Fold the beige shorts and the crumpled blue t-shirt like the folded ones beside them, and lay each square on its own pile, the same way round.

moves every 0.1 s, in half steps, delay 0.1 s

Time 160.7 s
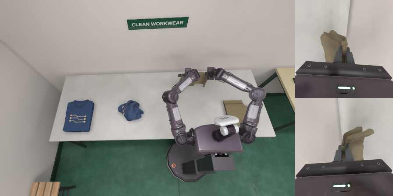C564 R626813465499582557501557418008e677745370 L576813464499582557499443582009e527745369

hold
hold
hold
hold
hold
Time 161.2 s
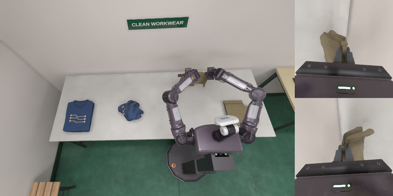C564 R626813465499582557501557418008e677745370 L576813464499582557499443582009e527745369

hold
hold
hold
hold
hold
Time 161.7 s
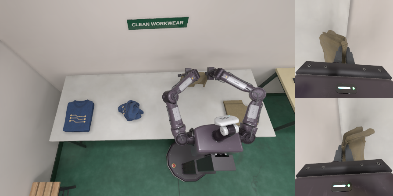C564 R626813465499582557501557418008e677745370 L576813464499582557499443582009e527745369

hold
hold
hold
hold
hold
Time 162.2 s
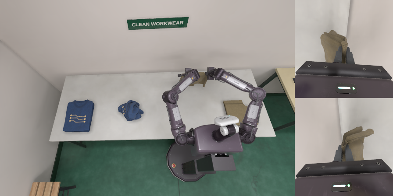C564 R626813465499582557501557418008e677745370 L576813464499582557499443582009e527745369

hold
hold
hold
B499497500
B498492500
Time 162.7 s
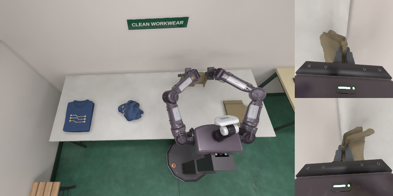C564 R626813465499582557501557418008e677745370 L576813464499582557499443582009e527745369

B496484500
B495476499
B493468499
B491461499
B489456500
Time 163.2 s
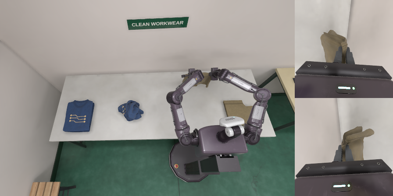C564 R636812462500582557501557418008e688745368 L586813462499582557499443582009e538745367

L501496496 B489451500
B488446499
B487442499
B486440499
B485438499
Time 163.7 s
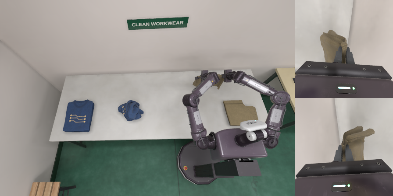C564 R665813456500582557501557418008e716745361 L615812456499582557499443582009e566745361

B485437499
B485436499
B485437499
B486439499
B487442499
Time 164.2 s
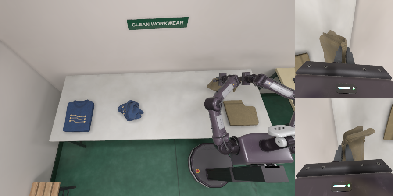C564 R702812448500582557501557418008e752745353 L652812448499582557500443582009e602745353

B487445499
B488450499
B489455499
B491461499
B492467500
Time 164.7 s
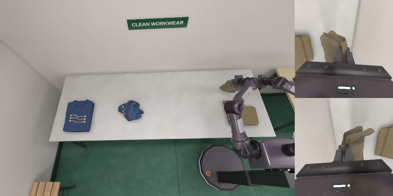C564 R733813441500582557500557418008e782745346 L683812441499582557500443582009e632745346

B494474500
B496481500
B498489500
hold
hold
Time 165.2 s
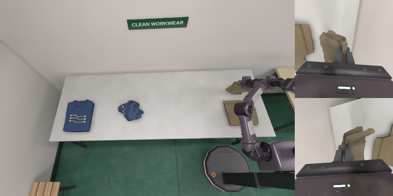C564 R747813438500582557500557418008e795745343 L696812438499582557500443582009e645745343

hold
hold
hold
hold
hold
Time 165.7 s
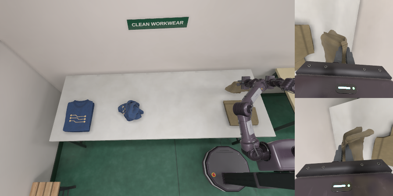C564 R745813438500582557500557418008e795745343 L695812438500582557500443582009e645745343

hold
hold
hold
hold
hold
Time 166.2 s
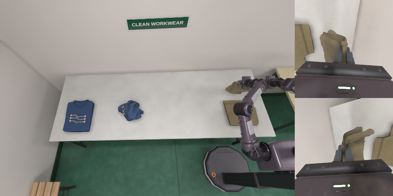C564 R746813438500582557500557418008e795745343 L695812438500582557500443582009e645745343

R500498506503500500500 L500498506503500500500
R500498516506500500500 L500498516506500500500
R500498524508500499500 L500498524507500501500
R500500531510500501500 L501500530508500499500
R501502538511500502500 L501502535511500499500
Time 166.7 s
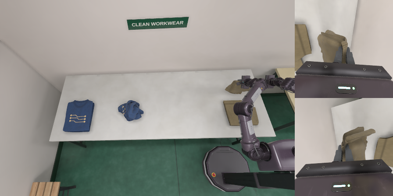C564 R746813441500580560501560420008e794746344 L695813442499580560500440580009e647746344

R502504541513500500500 L500504540513500500500
R500508543516500500500 L502508541516500500500
R499512541518500500500 L500514540517500499500
R500518534518500500500 L500518534518500500500
R500520524518500500500 L499522526518500500500
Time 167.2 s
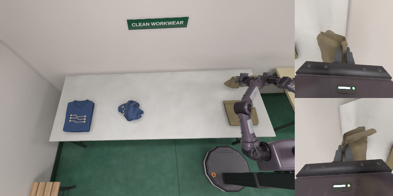C564 R746815454500573569500569427007e791751347 L696815453500572569500431572009e649751348

R501526514516498500500 L500526513514500499500e505520510
R500532503511498499500e498520509 L500532503510500501500
R501536496e493516508 L501536496
R499538492502500501500 L499538492
R500534484 L499534483
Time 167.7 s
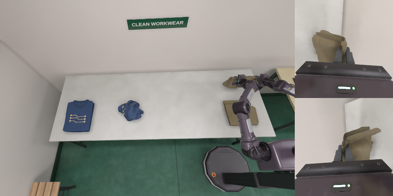C564 R746824458500564576501576436007e792756349 L696824458500564576500424564009e649755349

R499528473500500500500 L499528473498500499500
R501522459 L498522459
R500520450500500500500 L499520449497500500500
R500518445497500500500 L500520445
R501518443 L500520445e488496495
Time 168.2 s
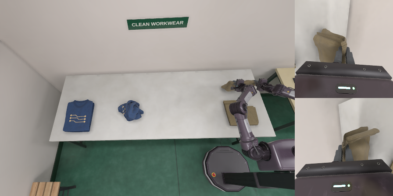C564 R746833450499565576501576435007e797757348 L696833450500566576500424566009e645757349

R502520446 L500520445497500500500
R500520448e510496495 L500518448
R502520452 L500520450
R499520455 L499522455
R501522456 L498522456502500501500
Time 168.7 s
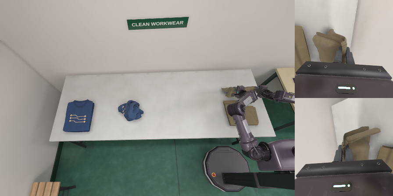C564 R746839436499566575501575434007e802756346 L696839435500567575500425567009e640756347

R501522456e516518500 L501520456503500500500
R501520456503500500500e520528501 L501520456
R501518456e516522500 L501520456
R500518457 L501520456502500501500
R500518457503500500500 L500518457
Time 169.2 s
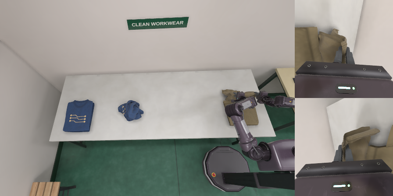C564 R746845424499566575501575434007e807760345 L696845424500566575499425566009e637757347

R500516463 L499516462503500500500
R499514467 L499514467e486526504
R501512472 L499512473
R500510476503500500500 L498508477
R500506482 L501506480
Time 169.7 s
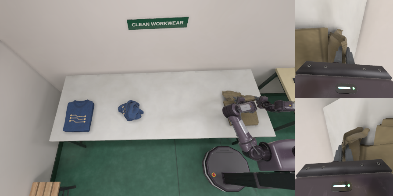C564 R746850414499565576501576435007e809762345 L696850414500565576500424565009e634761347

R502502486 L500504484
R499500492
hold
hold
R500498497
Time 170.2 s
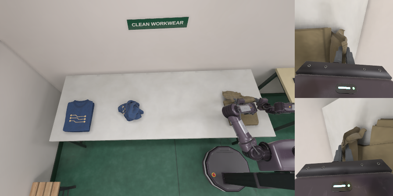C564 R746851412499564577501577436007e809763345 L696851411500565576500424565009e634762347

hold
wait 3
Le490524502
L501498496e473550501
Le462572499
Le467568495
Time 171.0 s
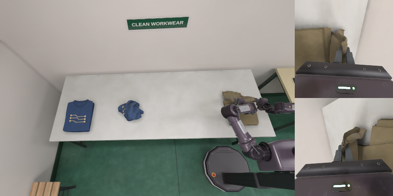C564 R747851412499564577501577436007e809763345 L697851411500565576500424565009e631766347

L498498499503500500500e473562495
Le475562492
Le481560489
Le484558488
Le490554487
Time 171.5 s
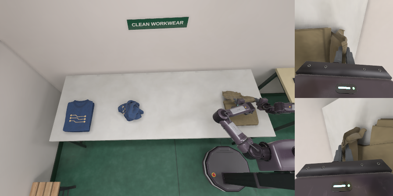C564 R746851412499564577501577436007e809763345 L696851411500564577500423564009e624784345

R500498494 L500498494e495534490
R501498490 L499498489e497516495
R502498483503500500500 L502498483503500500500e497506497
R503500479 L503500479
R501502474503502500500 L502500473
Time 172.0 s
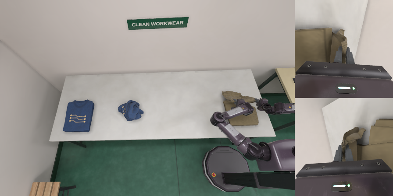C564 R746851410499564577501577436007e810763345 L696852410500564577500423564009e621792342

R501504472504502501500 L502502470503500500500
R500506466504500501500e499504502 L502506467504500501500
R500508463e495502503 L502508464504500501500
R500508463504500498500 L500508463
R502510464506500500500 L500508463503498500500
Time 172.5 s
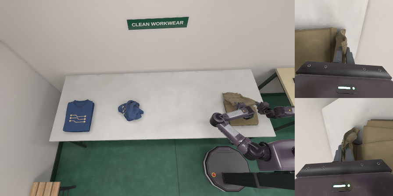C564 R747853402499562578500578438007e810764345 L696853402500561579500421561009e621795341

R502510467 L502510464504498501500
R502510467504500501500 L502510467504500501500
R500514469506500500500 L502512467504500501500
R499516467506500500500e485518511 L500514469504500501500
R498518469506502500500e484522510 L500518469503500500500
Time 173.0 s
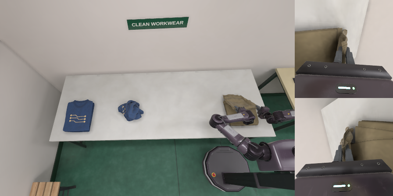C564 R747857393499559581500581441007e809768346 L696857393499559581500419559009e621800340

R499518470e488526511 L499520470504500498500e500486503
R501520472506500500500 L502520470506500500500e503498505
R501522472 L502522470504500501500e508502509
R499522470506500500500 L501520472504500501500e514490512
R499522470506500500500 L501522472504500501500e514492515
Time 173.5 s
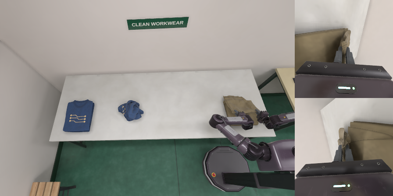C564 R747863386500556583500583444007e806776349 L696863385499555583499417555009e621800341

R499522470506500500500 L501522472504500501500e516496512
R499520470504500501500 L502520470503500500500e515502510
R500520469 L500520469e512506508
R499518467503500500500 L502520467e509510505
R499516467 L502518470e509512505
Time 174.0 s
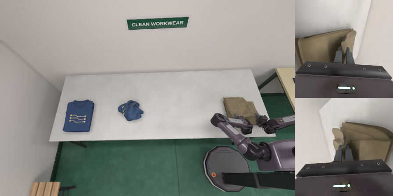C564 R747870378499553585500585447007e807790348 L696870378499553585500415553009e625800343

R501516472e507520492 L501516472e512512505
R500512476e501506498 L500512476e510510503
R499510480e497508500 L500510482e509506502
R497508485e496508502 L500508484e506504502
R499504489e496504502 L500506487e506504502
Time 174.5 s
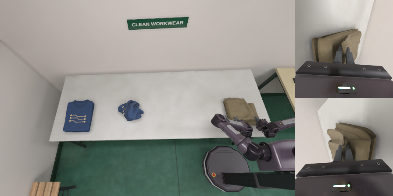C564 R747874372500553585500585447007e810798345 L697874372499553585500415553009e627804343

R499502492e496502502 Le506500502
Re497498503
hold
hold
hold
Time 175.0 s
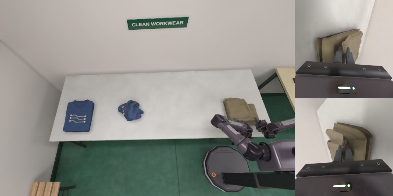C564 R747875371500553585500585447007e810799345 L697875370499553585500415553009e627805342

hold
hold
R497498495 L500500494
R497500492 L497500492503500500500
R495500488 L495500488
R493500486503500500500 L495502485
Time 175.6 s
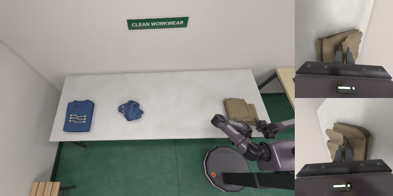C564 R747876370500553585500585447007e811800345 L696875370499552585499415552009e627805343

R492502485 L493504484502500501500
R492502485504500501500 L492504485503500500500
R492502485 L492504485
R492502485 L492502485
R492502485 L492502485502500501500
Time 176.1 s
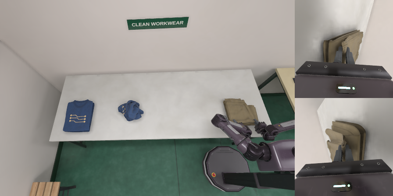C564 R745877366500551586500586449007e811805343 L694877366499551586499414551009e628805343

R492502485503500500500 L493502486
R492502488 L495502488503500500500
R494500492 L495502490
R495500493 L497502492
R498500496
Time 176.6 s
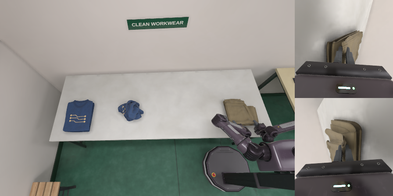C564 R743877364500550586500586450007e810809341 L693877364500549587499413549009e628805343

hold
hold
R498496499502500501506 L500500497497500500504
R498496499500500500510 L498498499497500500510
R497494500500500500505 L498496499500500500504
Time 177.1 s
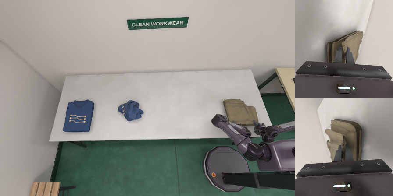C564 R743877364500550587500587450007e810809342 L693877364500550587500413550009e628805343

R499494502500500500513 L498498499499500502506
R500492503 L498498499
R499492502502498501508 L498496499497500500507
R500494500 L500496500
R500496500501500498500 L500498500
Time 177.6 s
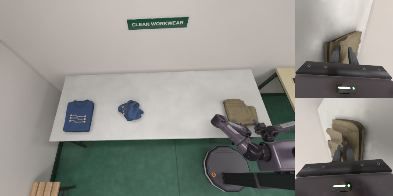C564 R743876365499550587500587450019e811808342 L693876364499550586500414550025e627805343

R500496500
hold
hold
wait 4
R500500500
hold
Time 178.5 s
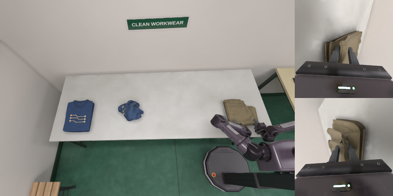C564 R743875365499550587500587450026e811808342 L693876364499551586500414551025e626804342

hold
hold
R500494494500500500503 L500496494500500500503
R499490489500500500505 L501492490500500500505
R500488484 L500488484
R500486482500500500503 L500486482501500498508
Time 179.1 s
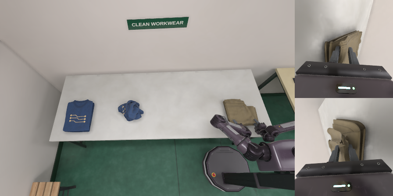C564 R743875364499550587501587450030e812809341 L693875364499551586500414551026e625805342

R500486482 L500486482
R500486482 L500486484502500501510
R499486486 L500488487
R500490487 L500490487
hold
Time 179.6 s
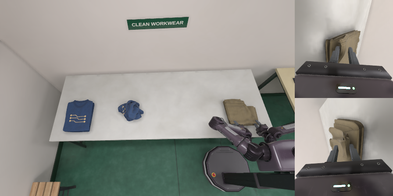C564 R743871360499550587501587450033e815812337 L693872359499550586500414550031e622807339

R500498497500500500503
L501498498
hold
hold
hold
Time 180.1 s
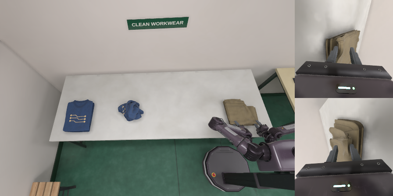C564 R743871359499550587501587450036e816812337 L693871359499550587500413550036e622808338

hold
hold
hold
L500500500
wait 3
L501498498 B496500500
B483500500
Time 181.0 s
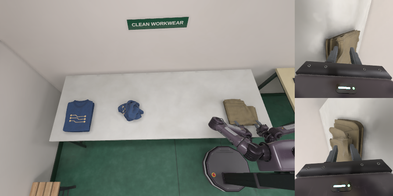C564 R743871359499550587501587450036e816812337 L693871359499550587500413550036e622808338

B468500500
R500494487502500501500 B457500500
B456499500
B464499500
B480500500
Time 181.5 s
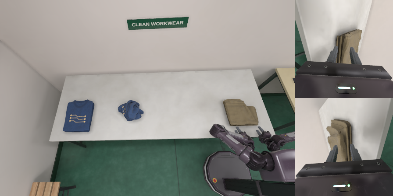C564 R743870341499550587500587450036e816812319 L693871340499550587500413550036e622808321

hold
L500506513498500499500
R498502506
hold
hold
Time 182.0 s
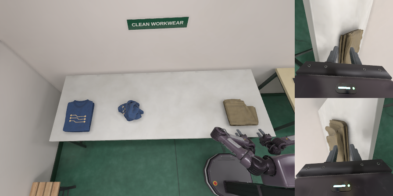C564 R743871338499551586500586449036e816812315 L693872338500551586500414551036e622807317

hold
L500498497
hold
hold
hold
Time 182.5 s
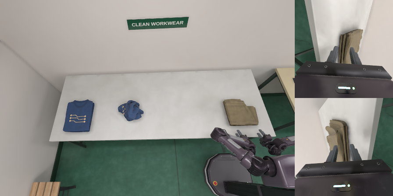C564 R743871337499550587500587450036e816812314 L693871337500550587500413550036e622808316

R502492504 L500492503
R502486513 L501486511500500500503
R501482520 L501480520
R503478527500500500503 L501478527
R504474532 L503472534
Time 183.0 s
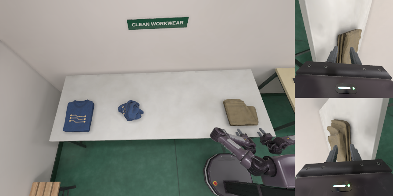C564 R743868340499550587500587450036e818810314 L693868339500550586500414550036e620806316

R503470539500500500506 L503470539500500500506
R501470548 L505470546
R499470557497500500507 L506470558497500500506
R498472567494500500500 L505470568494500500500
R497474574493500499506 L504472575493500499506
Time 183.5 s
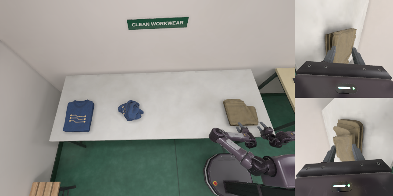C564 R744861353499551586500586449049e821804314 L694861352499551586500414551049e616802314

R495472580493500499500 L503472579493500499500
R496470581493500499506 L500470579493500499506
R500464577490500499500 L496466575492500501500
R507458569487500500508 L491458572489500501508e514496517
R516448561482500500500 L485448561482500500500e518484526
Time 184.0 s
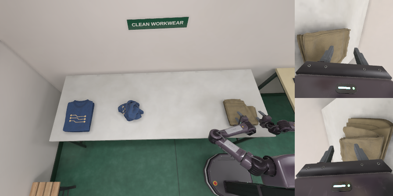C564 R743853375500558581501581442061e821796317 L694853375499558582499418558061e615805312

R525440551473500501507 L477438551473500501507e518462531
R531434540469500500500e495446509 L469434539469500500500e511426530
R535430533470500501505e495424509 L464430532469498500505e509404523
R536430526473506503500e492410503 L462428526473494498500e504404514
R536432520476512503503e487412500 L465430520475490495503e506406508
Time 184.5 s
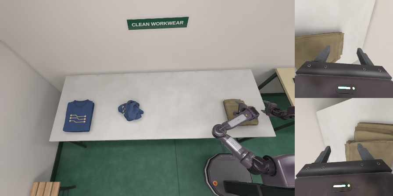C564 R751837390500576565500565424081e820782319 L687837389499576565499435576081e619790319

R534434516481520507500e483424498 L464434517481482492500e509412502
R534440513487526510500e484436497 L465438513488474490503e512414495
R531446510491530511500e483446496 L469446508491470489500e514424493
R530452505491530511505e483454496 L470452504491470489500e516434493
R527458499490530512500e483460496 L472458499491470489500e518442492
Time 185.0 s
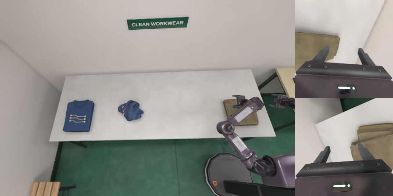C564 R760820395505586551479551416084e817761318 L677820394495586551478449583087e620765318

R522462495490530512503e481464497 L474462496491470489505e518446492
R521466491491530511500e481466497 L475466492491470489500e519452490
R520472489491530511500e482464493 L476470488491470489500e518456489
R519476484489530509500e481462492 L479476485489470488500e516462490
R516478482489530509505e481464492 L482478482489470488505e515466489
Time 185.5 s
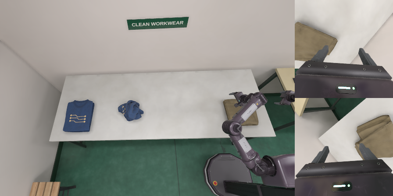C564 R767810394508591540450539422092e813751315 L670810393491591540450461577092e624750314

R515482479491530511500e485470490 L483484477491470489500e513470490
R514486475491530511503e488474490 L482486474491470489503e512474489
R511490472490530512500e488478490 L484490473489470488500e509478489
R509492471490528512500e489480491 L485492471491470489500e508482491
R510494469491528511500e494484492 L488494468489472491500e503484490
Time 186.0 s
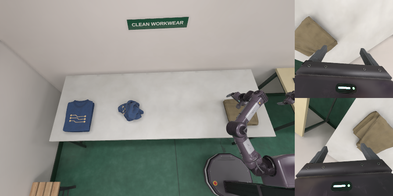C564 R770805388508595529426525437100e811742311 L665805388492595529425475562100e626742309

R509496468489530509505e497486492 L487496465489472488505e501486490
R507500467488530511500e498490493 L487500465491472489500e498490490
R505500467491528511500e502492491 L489500467491472489500e498492490
R505500467492524509500e503490490 L492500469491474489500e499490489
R505500470492522509503e501488490 L494502471491478492504e499490489
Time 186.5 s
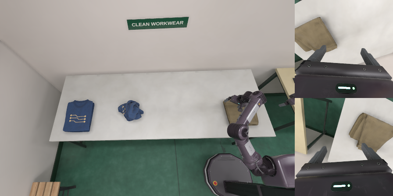C564 R772805380505598518409512459105e812738307 L661805379495598518409489540105e624738305

R504502474492520509500e498488490 L494500474492480493500e501490490
R502502476493518508500e498490490 L494500476495482493500e500488487
R503500479495516506500e498492493 L496502480495484493500e501492490
R502500483496512505500e498494496 L496500483495488496500e501494496
R502500486497510503500e497494497 L497500485497490497500e503494497
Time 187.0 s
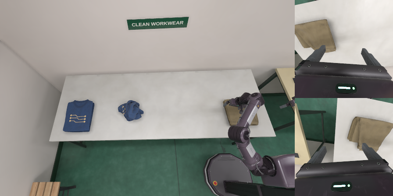C564 R773805374500599510403502477108e813735303 L659806373500599511402498522109e622735300

R502502489497508503500e496496499 L498500487497492497500e503496497
R501500493 Le504498501
hold
R500498497
hold
